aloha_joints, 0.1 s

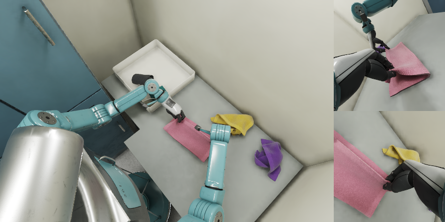R joints 52 9 -44 72 28 -88 30, 543 -90 851, -35 -6 -94, 93 13 -35, 0, tips 15 39 125, 22 51 126, 5 49 125. L joints 30 17 -16 81 70 -75 -65, 501 111 847, 7 -29 -95, -24 92 -30, 0, tips 18 -42 124, 23 -56 126, 5 -52 126. Torso joints 334. Base. Camera 258 -181 1744, 23 37 -90, 76 -64 -7
[0.526, 0.290, -0.282, 1.415, 1.227, -1.303, -1.131, 0.00, 0.018, -0.042, 0.124, 0.023, -0.056, 0.126, 0.005, -0.052, 0.126, 0.906, 0.154, -0.776, 1.252, 0.483, -1.529, 0.517, 0.00, 0.015, 0.039, 0.125, 0.022, 0.051, 0.126, 0.005, 0.049, 0.125, 0.334, 0.000, 0.000, 0.000]

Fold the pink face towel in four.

[0.539, 0.279, -0.274, 1.347, 1.253, -1.288, -1.197, 0.00, 0.019, -0.070, 0.111, 0.020, -0.037, 0.117, 0.005, -0.041, 0.120, 0.927, 0.127, -0.777, 1.156, 0.490, -1.487, 0.482, 0.00, 0.018, 0.072, 0.110, 0.019, 0.030, 0.116, 0.005, 0.040, 0.120, 0.334, 0.000, 0.000, 0.000]
